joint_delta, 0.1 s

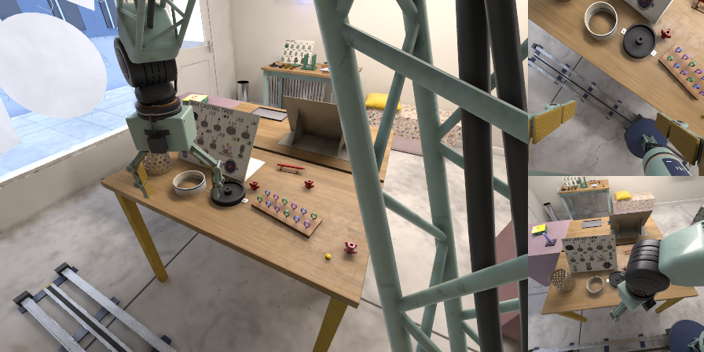R joints -40 22 106 0 52 40, 550 443 225, 0 0 -100, 0 -100 0, 176. Torso joints 56. Base. Camera 67 212 651, 80 1 -59, 2 -100 0

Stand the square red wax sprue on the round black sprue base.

R514504497505499495501 B500500500
